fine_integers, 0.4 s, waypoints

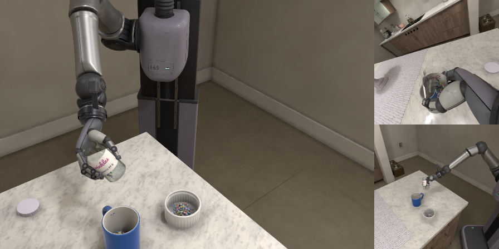R 681 -33 180, 53 78 -33, 62 -62 -47, 39, tips 14 13 104, 17 63 105, 3 66 105, -11 66 102. Camera 1256 171 704, -82 -5 -57, -9 99 4
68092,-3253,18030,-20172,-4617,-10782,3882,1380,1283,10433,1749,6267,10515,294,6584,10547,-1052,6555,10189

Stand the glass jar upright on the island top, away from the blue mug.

65048,-7776,17003,-20960,-9061,-10697,2430,1483,4364,9540,1693,4489,10032,365,5469,10281,-1000,6146,10122
